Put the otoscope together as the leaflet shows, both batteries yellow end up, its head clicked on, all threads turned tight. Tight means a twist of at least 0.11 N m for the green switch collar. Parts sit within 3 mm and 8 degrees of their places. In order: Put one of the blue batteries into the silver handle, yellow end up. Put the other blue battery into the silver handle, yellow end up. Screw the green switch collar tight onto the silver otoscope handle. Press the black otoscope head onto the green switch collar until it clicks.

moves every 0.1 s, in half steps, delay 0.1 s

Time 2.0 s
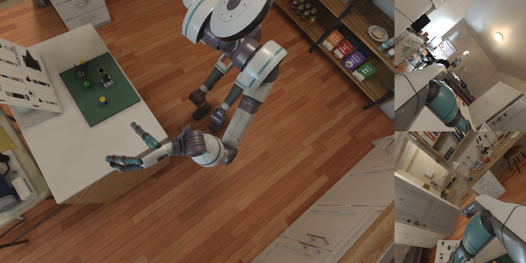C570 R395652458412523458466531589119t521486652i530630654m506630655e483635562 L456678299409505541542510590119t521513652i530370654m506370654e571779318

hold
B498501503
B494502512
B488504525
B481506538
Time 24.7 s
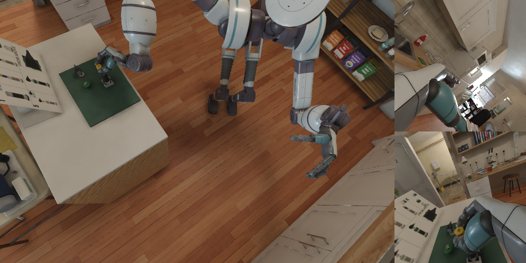C570 R404729410426561473464498593019t522538653i530578654m506578655e466629484 L620678293404505472473510596119t521513652i530370654m506370654e695780382

hold
Rt500500499i500501500m500501500
Rt500499500i500501500m500501500
Rt500495500i500505500m500506500
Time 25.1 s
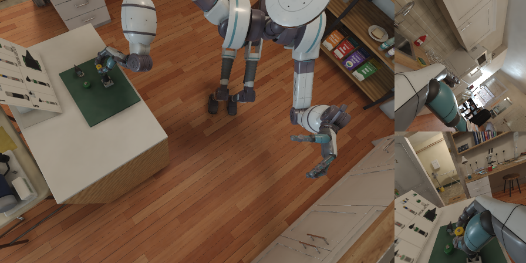C570 R404729410426561473464498593023t522536653i530579654m506579655e466629484 L620678293404505472473510596119t521513652i530370654m506370654e695780382

Rt500493500i500507500m500508499
Rt500495500
Rm500502500
hold
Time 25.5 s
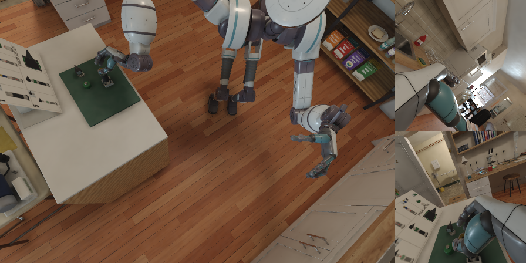C570 R404729410426561473464498593036t522530653i530586654m506587654e466629484 L620678293404505472473510596119t521513652i530370654m506370654e695780382

hold
R506496502t500495501i499504501m500504500
R510492505500500498500t500492501i499508501m500508500
R510488505500502494500t500491500i500509500m500509500
R506490504503504490500
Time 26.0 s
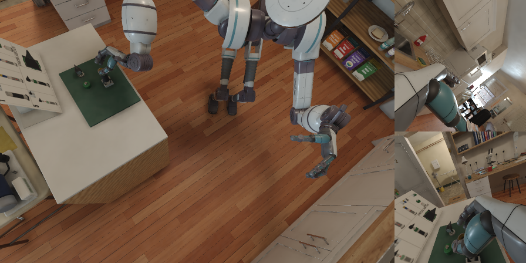C570 R405729410426561473464498593044t522526653i530590655m506590655e466628485 L620678293404505472473510596119t521513652i530370654m506370654e695780382

R490500499503506482500
R474512492506508474500i500501500
R463520490506510468500
R457524489506510466500
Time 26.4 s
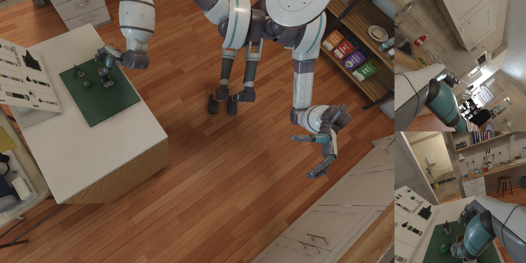C570 R403729410433571477468500595056t522520653i530596654m506596655e466629486 L621678293404505472473510596119t521513652i530370654m506370654e695780382

R457524489506512466500
R457524487506512468500
R457524487506510468500
R455526489506510468500
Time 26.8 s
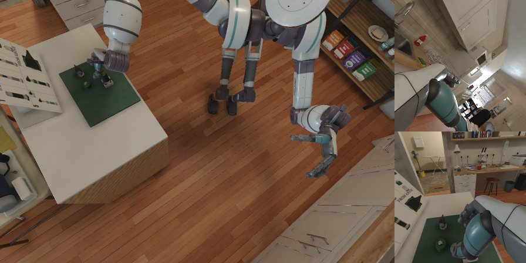C570 R395735408450586486477502597056t522520653i530596655m506596655e461635482 L621678293404505472473510596119t521513652i530370654m506370654e695780382

R457524489506510468500
R457526489506510468500
R455526487506510468500e464570466
R455526487506512468500
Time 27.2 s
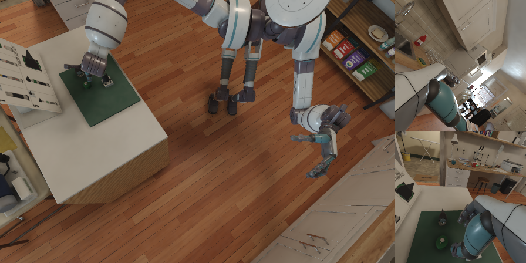C570 R387740406471595493485502599056t522520653i530596655m506596655e455646476 L620678293404505472473510596119t521513652i530370654m506370654e695780382

R457528489506512468500
R460526492506510472500e479562449
R470520494503506480500e487540453
R480512495503504488500e494524466
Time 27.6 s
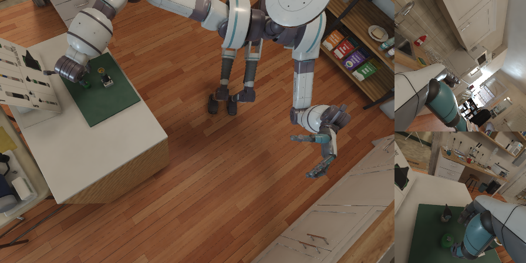C570 R379746404494600499493501600056t522520653i530596655m506596655e448662466 L620678293404505472473510596119t521513652i530370654m506370654e695780382

R492504498500502494500e497510482
hold
hold
hold
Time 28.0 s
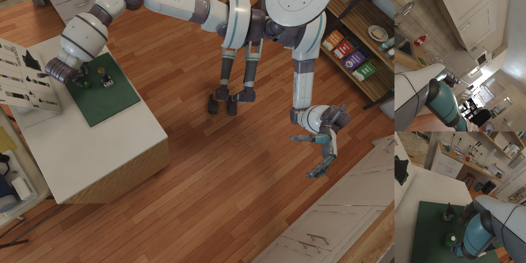C570 R376748404501600500496500600056t522520653i530596655m506596655e447665461 L620678293404505472473510596119t521513652i530370654m506370654e695779382

R498506498e502496494
R498514494e503494486
R500526492e503496482
R499532490e499506482
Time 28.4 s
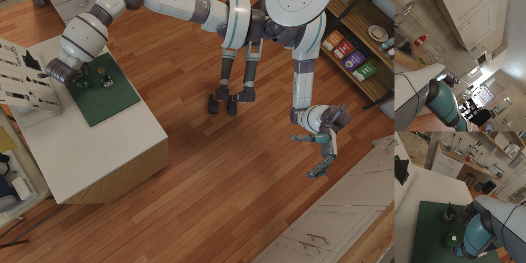C570 R376749404500600500495500600056t522520653i530596655m506596655e447664460 L620678293404505472473510596119t521513652i530370654m506370654e695780382

R498536494
R498534494
R500530496
R502524500
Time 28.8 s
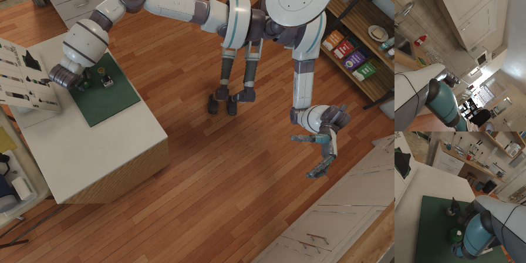C570 R376756402500600500496500600056t522520653i530596655m506596655e447667457 L620678293404505472473510596119t521513652i530370654m506370654e695779382

R502518500
R500512500
hold
hold
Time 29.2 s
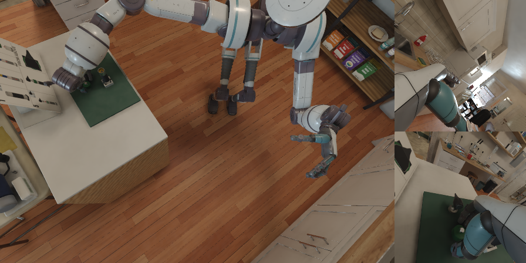C570 R376760402500600500495500600056t522520653i530596655m506596655e446669457 L621678293404505472473510596119t521513652i530370654m506370654e695779382

hold
Rt500502500i500498500m500498500
Rt500505500i500495500m500494500
Rt500508500i500492500m500491500
Rt500510500i500490500m500490500
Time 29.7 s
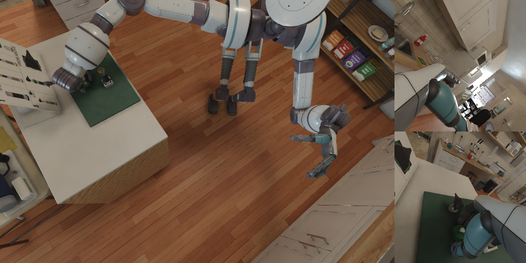C570 R376760402500600500495500600049t522523653i530593655m506592655e446669457 L620678293404505472473510596119t521513652i530370654m506370654e695779382

Rt500510500i500490500m500495500
Ri500495500m500495500
Rt500497500i500499500m500499500
Rt501509498i500493498m500496499
Rt502521494i499485496m500493497
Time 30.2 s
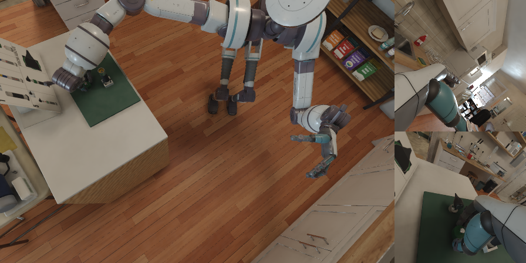C570 R376760402500600500495500600033t522531653i530585655m506584655e446669457 L620678293404505472473510596119t521513652i530370654m506370654e695779382

Rt503529491i499481494m500491496
Rt502526492
R500494500t502526492i500480494m500491497
R502482502500498500500t501520495i500484496m500494499
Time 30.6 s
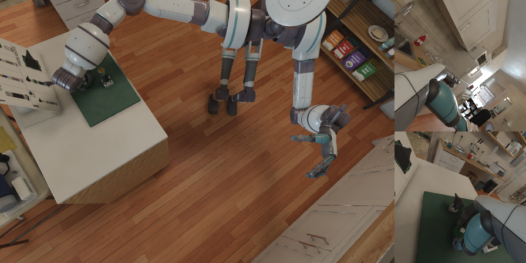C570 R376760402500600500495500600029t522534652i530584654m506581653e446669457 L620678293404505472473510596119t521513652i530370654m506370654e695779382

R510458505500492500500t501516496i500487497m501495499
R520436507500486500500t501515496i499488497m501496499
R531416512500478500500t502514497
R543408519500474500500t502515497
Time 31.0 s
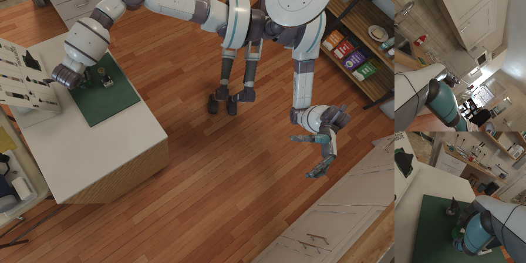C570 R378753403500600500490500600029t521533653i530584655m506582654e448662459 L620678293404505472473510596119t521513652i530370654m506370654e695779382

R553406525500472500500t502516496i500487497
R560412530500470500500
R568422532502470498500
R576434535502472498500e548430571
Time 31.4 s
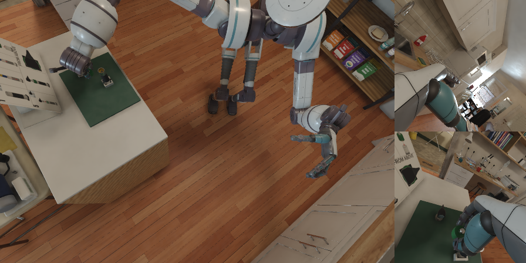C570 R388734407499600499470500595030t522533653i530583655m506581654e457641471 L621678293404505472473510596119t521513652i530370654m506370654e695779382

R578458535500472498500t501515497i499489497
R576482535500474498500
R559502526502480498500
R537512516502488498500t502514496
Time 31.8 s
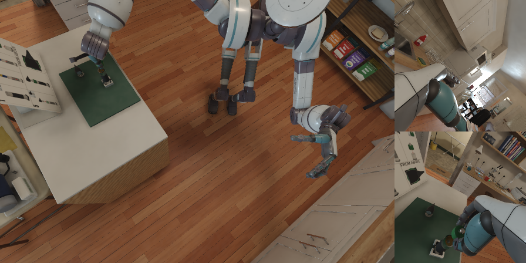C570 R404724414499600499451500587030t521532653i530583655m506581654e467628486 L621678293404505472473510596119t521513652i530370654m506370654e695780382

R516512505500494498500t502513497i500490498m500497499
hold
R500500500t501508498i499493498m500498499
hold
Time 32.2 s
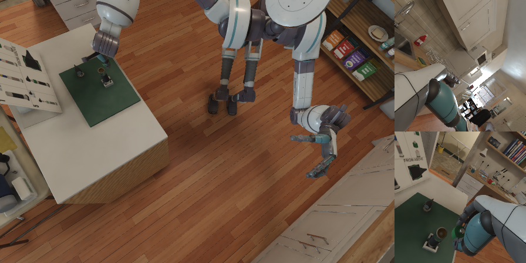C570 R409726417499600500446500584030t522532653i530584655m506581654e469626489 L620678293404505472473510596119t521513652i530370654m506370654e695779382

hold
Rt501511498i500492498m500498500
R496502496t501513497i500491498
R492502492t501514497i500490498m500497499
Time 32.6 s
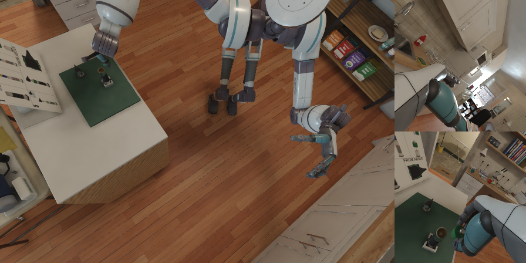C570 R410726417500600500446500584030t522532653i530583654m506581654e469626489 L621678293404505472473510596119t521513652i530370654m506370654e695779382

R483506485t501514497i500489498m500496499
R475510476
R472512472t501513497i499490497
R473512474t501512497m500497499
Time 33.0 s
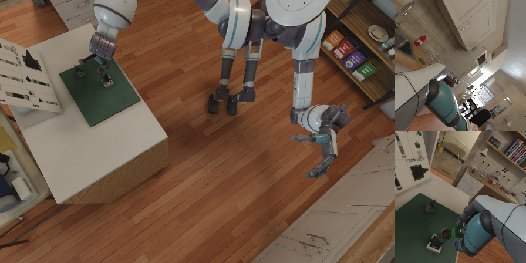C570 R406727414500600500446500584030t521532653i530583655m506581654e467628486 L621678293404505472473510596119t521513652i530370654m506370654e695779382

R481510481t501511498i499491498
R490508491i500492498m500498499
R498508496
R500510500
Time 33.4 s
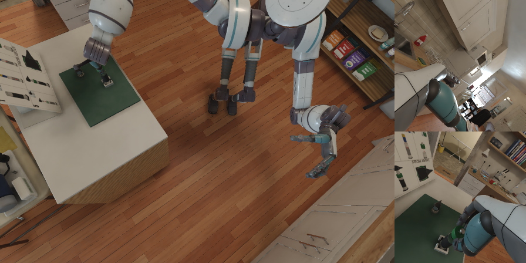C570 R402730410500600500446500584030t521532653i530583655m505581654e464631482 L620678293404505472473510596119t521513652i530370654m506370654e695779382

R500510500
R500510500
R500508500
R500508500i500491498
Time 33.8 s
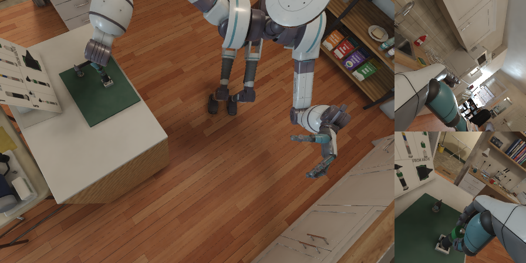C570 R402731410500600500446500584030t521532653i530583655m505581654e463632482 L620678293404505472473510596119t521513652i530370654m506370654e695779382

R498506500500512500500t502510498i500492498
R500502500500534500500
R500502500500552500500t502511498
R500502498500558500500t501513497i499490497m501497499e480528465
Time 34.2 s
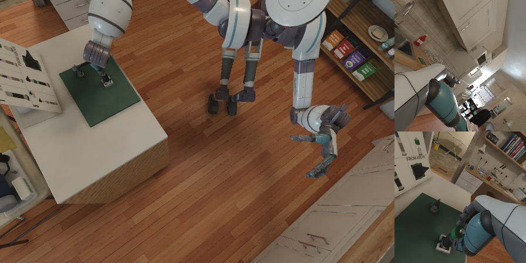C570 R402732410499600500455500590030t522532653i530583655m505581654e462633479 L621678293404505472473510596119t521513652i530370654m506370654e695779382

R500502498500544498500t501514497i499489497m501496499
R500502500502522498500t502515496
Rt502516496i499489497
hold
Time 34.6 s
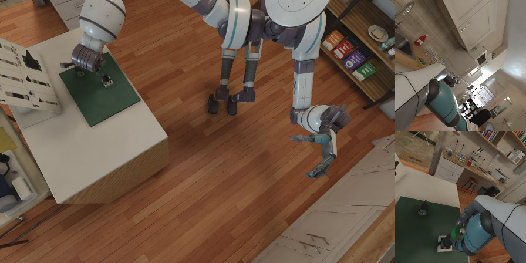C570 R402732410500600500485500599030t521532653i530583654m506581654e459637474 L620678293404505472473510596119t521513652i530370654m506370654e695780382

R500502500500500500500i499488497
R500502500500512500500t501511498i500491498m500497499
R500500500500534500500t502513497i500490498e502496472
R500502500498560500500t502511498i500491498e501496454
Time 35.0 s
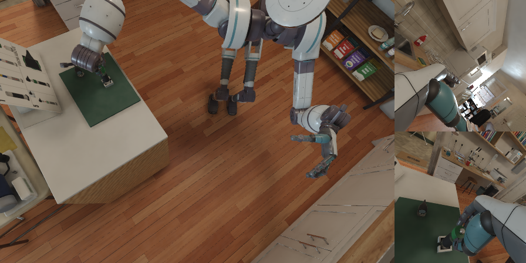C570 R402732410500600500488500599030t521532653i530583655m506581654e459638473 L621678293404505472473510596119t521513652i530370654m506370654e695780382

R500502498498584500500t502513497i499490498
R498502498500598498500t502514497i499489497
R498502500500602498500t501516496m500496499
R498502502498602498500t501515497
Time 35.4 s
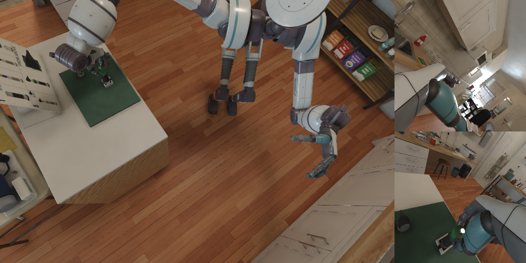C570 R402732409499600500542500591030t522532653i530583655m506581654e458640465 L621678293404505472473510596119t521513652i530370654m506370654e695780382

R500502500498602498500
R500502500498602498500
R500502500498602498500
R500500500498602498500t502514497i500490498m500497499
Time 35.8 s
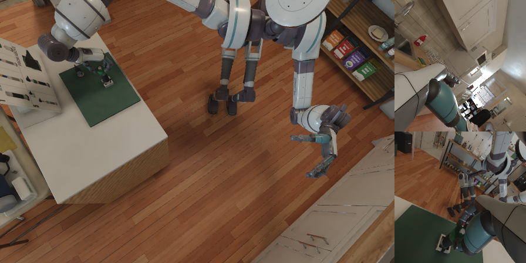C570 R402733410499600501592500539030t521532653i530583655m506581654e455645466 L621678293404505472473510596119t521513652i530370654m506370654e695780382

R498502500498602500500
R498502500498604500500t502513497
R500500502496604500500t501512497i499491497
R500502502496604500500m500498499
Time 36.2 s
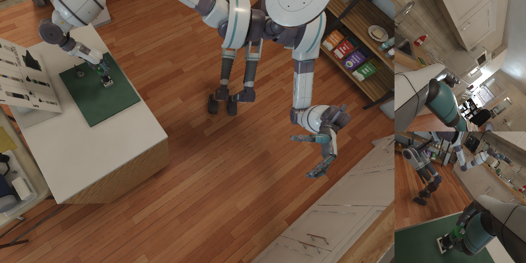C570 R402733409500600502594501467030t522532653i530583655m506581654e458640475 L621678293404505472473510596119t521513652i530370654m506370654e695780382

R500502502496602500500t501511498i499492498
R500500502496602500500t501514497i500491498e553436553
R500500502496604502500t502517496i500488497m501496499
R500500502498604502500
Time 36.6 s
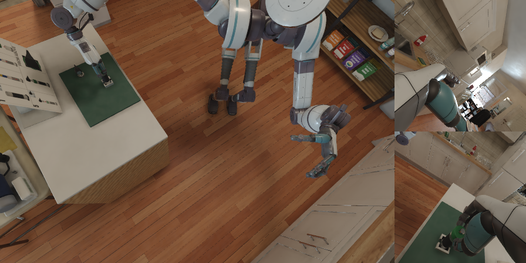C570 R402733409501600501547501412030t522532653i530583655m505581654e467627485 L621678293404505472473510596119t521513652i530370654m506370654e695780382

R500500502498602502500
R500500500498592502500t502516496
R500500502498576502500
R502500502498550502500t502515497i499489498
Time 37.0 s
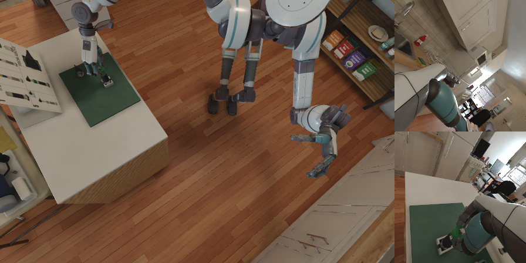C570 R402733410501600500477501403030t521532653i530583655m506581654e480612484 L621678293404505472473510596119t521513652i530370654m506370654e695779382

R500500502500522504500
R500500502500506504500
Rt502509498i499493498m500498499
Rt501508498
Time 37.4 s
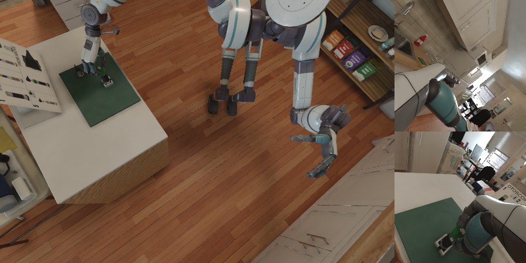C570 R402733410500600500456500410030t522532653i530583655m506581655e485607481 L621678293404505472473510596119t521513652i530370654m506370654e695779382

Rt501506499i499494499m500499500
Rt500503500i500497500
Rt500501500i501500500m501500500
Rt500501500i500501500m500501500
Rt500500499
Rt500499500i500501500m500501500
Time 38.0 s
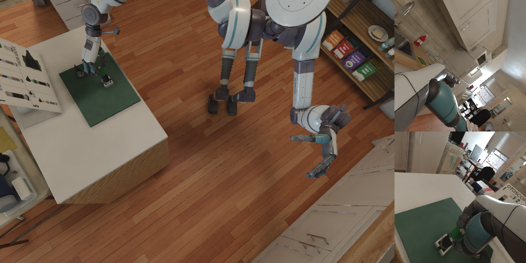C570 R402733410500600500456500410033t522530653i530585655m506582655e485607482 L621678293404505472473510596119t521513652i530370654m506370654e695779382

Rt500498500i500502500m500502500
Rt500495500i500507500m500507500
Rt500493500m500508500
Rt500496500i500504499
Rt500499500
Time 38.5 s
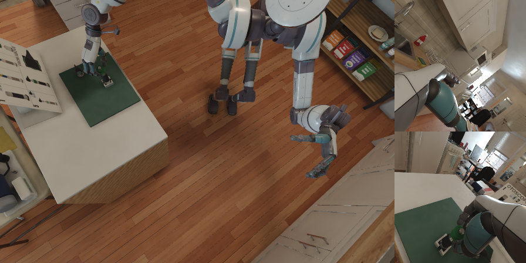C570 R402733410500600500456500410044t522525653i530591655m506588655e485608482 L620678293404505472473510596119t521513652i530370654m506370654e695779382

Rt500501500
hold
R500500500500482498500i500499500
R502500500500458498500e470532530
R500502502500428500500
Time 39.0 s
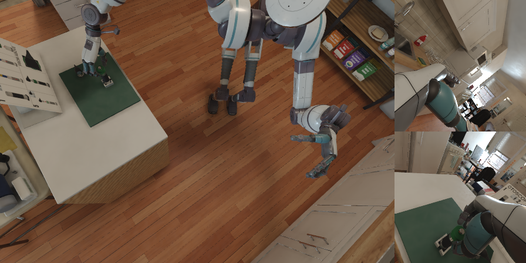C570 R402733410500600500460500409046t522525653i530591654m506591655e484608483 L621678293404505472473510596119t521513652i530370654m506370654e695779382

R498502502500406500500
R498502502502392500500
R498502500502390498500
R498502498502388498500
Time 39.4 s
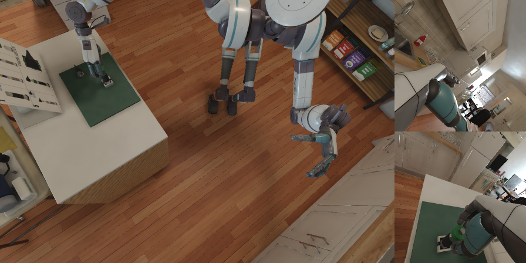C570 R402733410499600500521500402046t522525653i530590654m506591655e473621489 L620678293404505472473510596119t521513652i530370654m506370654e695779382

R498502498502388498500
R498502500502388498500
R500502500504390498500
R500502498504390500500
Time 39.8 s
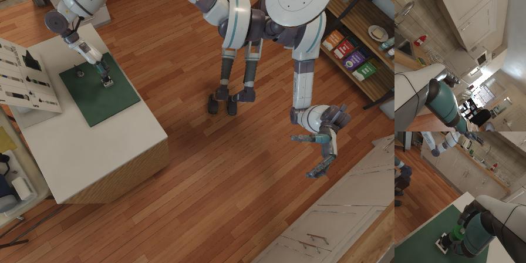C570 R402733410499600499585500447046t522525653i530590654m506591655e460638481 L620678293404505472473510596119t521513652i530370654m506370654e695779382

R500500498504388500500
R500500498504388500500
R500500498504390500500
R500500498504390500500
